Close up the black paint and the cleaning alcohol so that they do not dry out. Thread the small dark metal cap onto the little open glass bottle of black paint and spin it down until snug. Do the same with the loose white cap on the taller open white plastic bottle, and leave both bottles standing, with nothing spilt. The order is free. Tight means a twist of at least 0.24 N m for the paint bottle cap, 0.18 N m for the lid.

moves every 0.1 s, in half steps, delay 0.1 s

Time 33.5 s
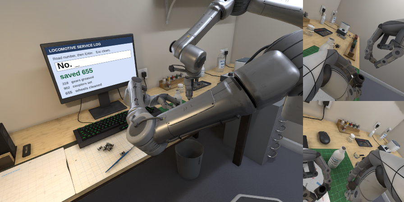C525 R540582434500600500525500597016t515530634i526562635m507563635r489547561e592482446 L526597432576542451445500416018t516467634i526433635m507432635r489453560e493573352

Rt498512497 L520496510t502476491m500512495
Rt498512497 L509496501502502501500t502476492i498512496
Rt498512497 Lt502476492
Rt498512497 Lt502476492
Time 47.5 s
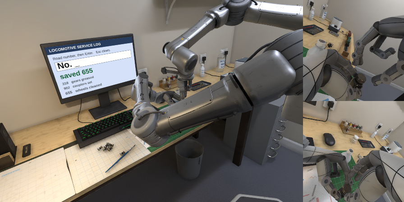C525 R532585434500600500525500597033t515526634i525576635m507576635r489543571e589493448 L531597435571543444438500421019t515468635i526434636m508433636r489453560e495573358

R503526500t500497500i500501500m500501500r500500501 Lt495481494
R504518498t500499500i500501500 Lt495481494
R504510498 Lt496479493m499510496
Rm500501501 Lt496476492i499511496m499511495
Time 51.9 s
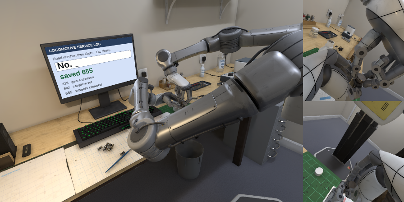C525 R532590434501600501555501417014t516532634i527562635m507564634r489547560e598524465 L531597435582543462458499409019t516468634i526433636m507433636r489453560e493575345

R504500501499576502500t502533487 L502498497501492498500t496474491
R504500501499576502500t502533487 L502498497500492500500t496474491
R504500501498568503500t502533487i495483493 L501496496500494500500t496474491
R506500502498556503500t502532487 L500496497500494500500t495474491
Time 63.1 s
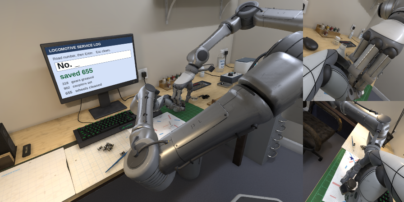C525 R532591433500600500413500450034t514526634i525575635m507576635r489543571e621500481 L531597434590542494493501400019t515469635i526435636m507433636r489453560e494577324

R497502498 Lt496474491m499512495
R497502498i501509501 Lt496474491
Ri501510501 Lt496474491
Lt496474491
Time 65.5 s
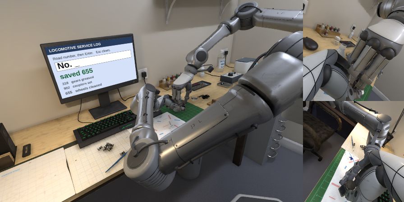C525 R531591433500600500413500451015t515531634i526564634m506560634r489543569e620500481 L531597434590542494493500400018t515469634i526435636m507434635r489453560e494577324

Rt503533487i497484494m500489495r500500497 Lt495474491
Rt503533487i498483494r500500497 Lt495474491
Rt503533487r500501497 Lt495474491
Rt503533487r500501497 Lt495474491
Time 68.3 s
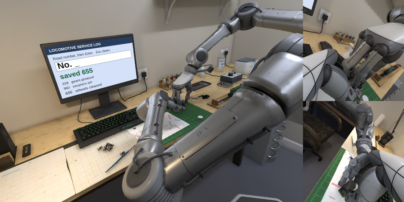C525 R531591433500600500413500450036t514522634i525572635m506577634r489545565e620500481 L531597434588543519521501402019t515469635i526435636m508433636r489453560e495576311

Ri501508501m500498501r500499505 Lt496474492i499510497m499510496
Rt500503500i501507501 Lt496473491i498511496m499511495
Ri501507501m500499500 Lt496473491
Lt496474491
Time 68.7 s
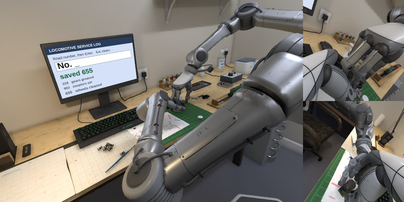C525 R531591433500600500413500451036t514524634i525576635m507577636r489544571e620500481 L531597434588542519521501402019t515469635i526435636m508433636r489453560e495576311

Lt496473491
Rt500499500i501508501m500501500 Lt496473491
R502488497t499496500i502511501m500504500 Lt496473491
R502474497500498500500i502512501 Lt496473491
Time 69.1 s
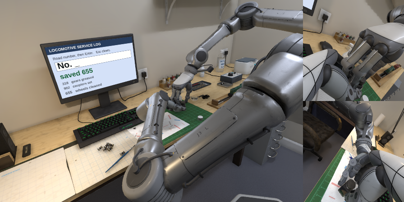C525 R531591433500600500413500451036t514525634i525577635m507577635r489544571e620500481 L531597434588542519521501402019t515469635i526435636m508433636r489453560e495576310

R508460499500486500500 Lt496473491
R516454502500470500500 L503498500t496474491
R526464509500450500500i500498500 L492500494498498499500t495478493i499509497m499509497
R532480514500430500500i499494500 L476502485500494500500t495480494i499507497m499508497
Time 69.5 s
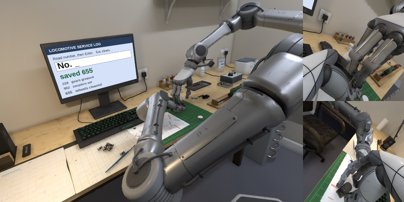C525 R533583434500600501421500438047t514521634i527588636m507581635r489544571e625504484 L531597434588542519521500402019t515469635i526435636m508433636r489453560e495576310

R537492514498418499500i499493499 L454504471500488500500t495480494
R538494513498416499500 L435504457500484500500t495480494
R537496510498418499500 L419506448500480500500t495480494e504478444
R537496510500420500500 L410508444500478500500t495479494i499508498
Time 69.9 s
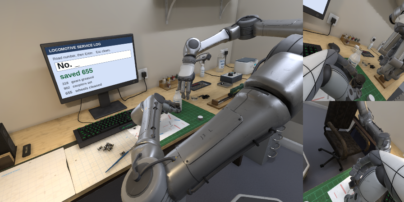C525 R539581436499600500461500408044t514521634i526581635m507581635r489544571e626515486 L521598428587542526529500404019t515469635i526434635m508433636r489453560e496574303

R536496512501420498500 L408508446500478500500t495477493i498509498m499510496
R533496512501418498500 L412508448500478500500t496475492i498511497m499511495
R527500510501414498500 L413508446500478500500t496474491i498512496m499512495
R524504508502414497500 L410508444500478500500t496474491
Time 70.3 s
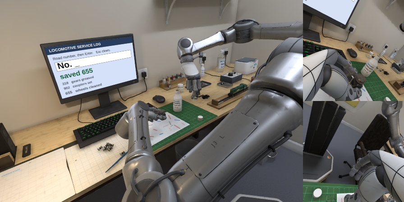C525 R547581439498600499526500403044t514521634i526581635m507581635r489544571e617518481 L499600416580542542546500411019t515468635i526434636m507433636r489453560e500570288

R519506504502414497500 L408508446500478500500t496474491
R516506505502414497500 L412508448500478500500t496474491e512494477
R516508505503414500500 L412508448500478500500t496474491e510494480
R516508505503414500500 L410508447500478500500t496475491i498511496
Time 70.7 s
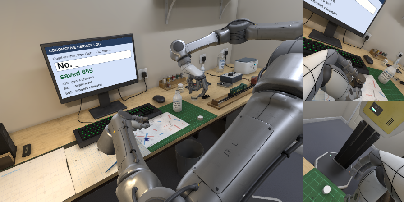C525 R550582440499600499572500431044t514521634i526581635m507581635r489544571e609517475 L482602406574542553558500419019t515468635i526434636m508433636r489453560e502569283

R516508505503414500500e457460461 L411508445500478500500t495476491m499511495
R515506503504414498500e462434457 L415506447500478500500t496474491m499512495
R515508503503416500500e467440461 L412506448499476502500t496474491
R516512502501416498500e477462471 L410508447500476500500t496474491
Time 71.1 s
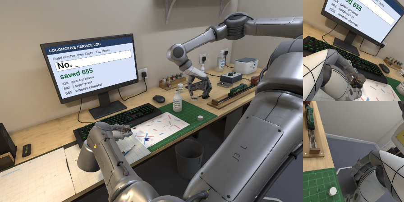C525 R553585441499600500600501494044t514521634i526581635m507581635r489544571e601505466 L460604394563542565572500430019t515468634i526434636m508433636r489453560e505569279

R512518504501416498500e482476477 L410506447500478500500t496474491
R508528503503418500500e484482478 L415508450500478500500t496474491
R504534501502422501500 L412506451499476502500t496474491
R503532500502426501500 L410508447499476502500t495474491
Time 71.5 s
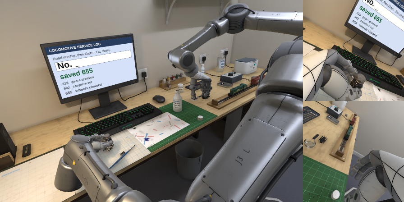C525 R555590442500600500586500551044t514521634i526581635m507581635r489544571e598501463 L440606383552542575582500443019t515468634i526434636m508433636r489453560e505569280

R503534500500426500500 L412508448499478502500t495474491
R503536500500422500500e500506503 L418510453500478500500t495474491
R503538500502422501500 L436518463500482500500t495474491
R503538500502422501500 L454530474499486502500t495474491
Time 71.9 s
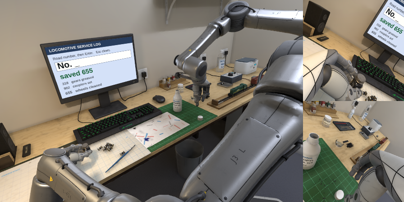C525 R555597442500600499545500589044t514521634i526581635m507581635r489544571e599500463 L421609372539542582590500457019t515468634i526434636m508433636r489453560e502571286

R504538498502422501500 L476536485499492502500t495474491
R504536498500424500500 L492532494t495474491
R504528498499440502500 L502524501t495475491m499511495
R503518500499458502500 L503514502t495481495i498508498m499509497
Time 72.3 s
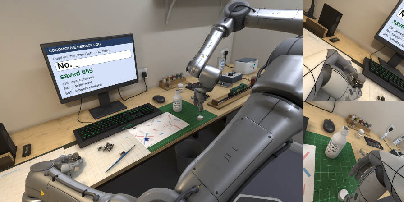C525 R555605442501600500497500600044t514521634i526581635m507581635r489544571e600499464 L416615369536542584592500461019t515468634i526434636m508433636r489453560e502573290

R503508500500476503500 Lt495481495
R503502500 Lt495481494
Lt495481494i499509497
Lt495481494
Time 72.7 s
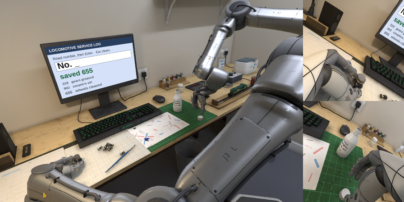C525 R555608442500600500476500597044t514521634i526581635m507581635r489544571e601499465 L416617370535542583592500461019t515468635i525433636m507433636r489453560e502574291

Rm500499500 Lt495482494
R506504499t500502500 Lt498492498i499504499m500504499
R508514499t500507499i499497500m500496499r500500499 Lt500499500i499500500m500499500
R511526498t500501500i500499500m500499500r500499500 Lt500501500i500499500
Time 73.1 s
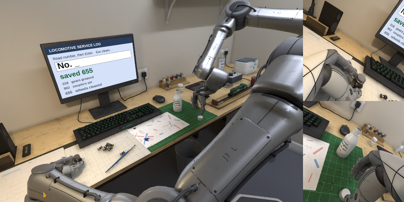C525 R555608442500600500477500597042t514521634i526581635m507580635r489544571e601500465 L416617370535542583592500461020t515469635i526433636m508432636r489453560e502574291

R514536498 Li500499500m500499500
R514540498m500502500r500500501 L503498500t500501500i500499500m500499500
R510536500m500501500 Lt500501500i500498500m500498500
R506526499 Lt499505499i500494499m500494499r500501502
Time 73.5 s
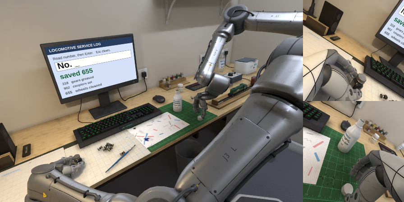C525 R557616442500600500477500597041t514522634i526580635m507579635r489543571e600506465 L416618370535542583592500461024t515471635i526431636m508431636r489453560e502574291

R503514500500500500500 Lt499507499i500491499m500492499
R503506500 Lt499508499i500490499m499491499r500502508
R503502500 Lt499505500
Lt500501500i500497500r501503509
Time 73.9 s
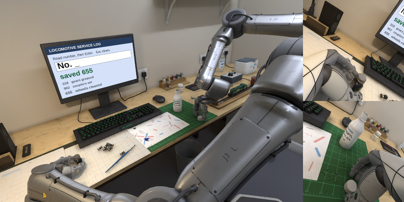C525 R557619442500600500477500597041t514522634i526580635m507580635r489543572e599508465 L416618370535542583592500461040t514478634i526422635m507422635r489456565e502574291

Lr501501509
Lr500500508
Lr500498506
Lr500499504
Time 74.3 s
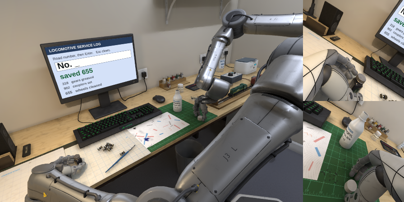C525 R558619442500600500477500597041t514522634i526580635m507580635r489543572e599508465 L416617370535543583592500461042t514478634i526420635m507420635r489457575e502574291

hold
Rt500501500 Lt500502500i500499500m500499500
Rt501504500i500497500m500496500 L500496493t499504500i500496500m500496500
Rt501505500i500496500m500495500 L496488482r500499500
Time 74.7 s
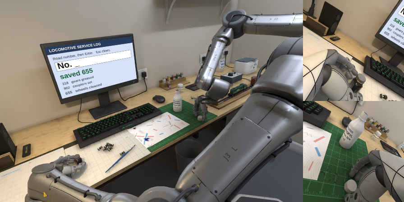C525 R558619442500600500477500597041t514522634i526580635m507579635r489543572e599508465 L416617370535543583592500461043t514479634i526419635m507419635r490457577e502574291

Rm500495500 L488474466i500498500m500498500r500500498
Rt501504500i500496500m500495500 L483458453r500499495e487470488
Rt501504500i500496500m500495500 L484438454r500500495e487460478
Ri500496500m500495500 L488420462r500500496
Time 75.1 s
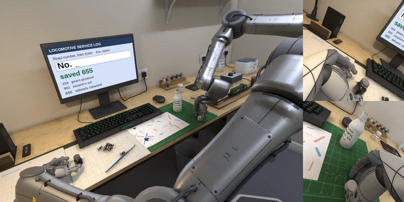C525 R557620442500600500477500597030t515528634i526575635m507573635r489543572e599508465 L413612362535542583592500461049t513482634i526417635m507416635r490456574e500569287

Rt501504500i500496500m500495500 L500410483500502500500
Rt501504500i500496500m500495500 L516412505500504500500
Rt500499500i500496500m501500500 L540432534500510500500
Ri500496501m500501500 L564456562500516500500e502482484
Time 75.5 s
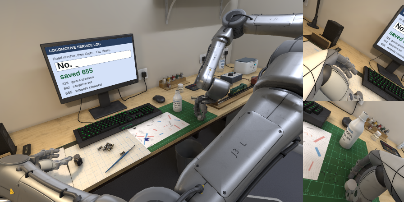C525 R557619442500600500477500597022t515530634i526570635m507569636r489543572e599508465 L414594360537543583591500459049t513482634i526417635m507416635r490457572e500560279

Ri500496500 L580474581502520501500e500492493
Rt500502500i499500500m500499500 L588482586503520500500e500500500
Rt501507499i499499499m500496499r500500499 L590482588501522498500e497502508
Rt501509498i499499499r500500497 L591484589500522500500e489498515
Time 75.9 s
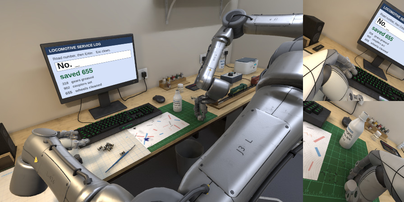C525 R557619442500600500477500597023t515529634i526568636m507569636r489543572e599508465 L430590377548542577585500447049t513482634i526417635m507416635r490457572e501558277

Rt500507499i500497499 L592488592500522500500e485498521
Rt500507498i500496499m500496498r500500497 L590490593500522500500e483504530
R503488500t500508498i499495499m500495498r500500497 L588496594502520501500e480510537
R503476500t500509498r500500497 L584500591502520501500
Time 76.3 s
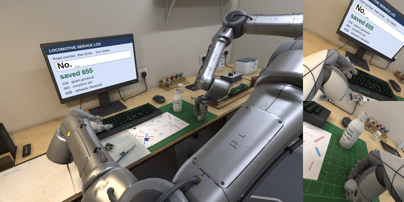C525 R557619442500600500477500597021t515531634i526568635m507568635r489544568e599507465 L449588396559543568575500434049t513482634i526417635m507416635r490457572e498558282

R502452501500496500500t500510498i499495499r500500497 L586504593500520500500
R498430503500490500500t500510498r500500497 L589504595500520500500
R496416509500478500500t500510497m499495498r500501497 L590506598502520501500
R491412516500462500500t500510497m499494498r500501497 L591506599502520501500e479522573
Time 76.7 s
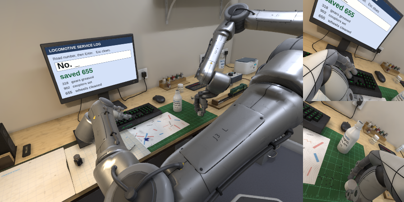C525 R557610442500600500474500596020t515531634i525568636m507568635r489544565e602500466 L465589413568542560566500425049t513482634i526417635m507416635r490457572e494560289

R488412523500450500500t500512497i499494498 L591506599500520500500
R486412527500442500500t500512497m500493498r500501498 L591504599500520500500
R481418536500440500500t500512497e578426522 L591506599499520502500
R474428546500440500500t500513497r500501499 L590508598499518502500
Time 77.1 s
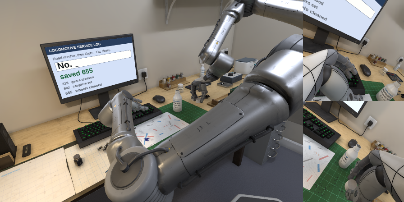C525 R554590447500600501439500579020t515531634i525567635m507567635r489545561e618479471 L486591436577542548553500415049t513482634i526417635m507416635r490457572e490567310

R465446561499444502500t500513496r500501499 L585512587502514501500
R459466574497448500500t500513496 L581516576502510501500
R456480577497454500500t500513496 L576520565
R457486575499458502500t500512497 L573522556
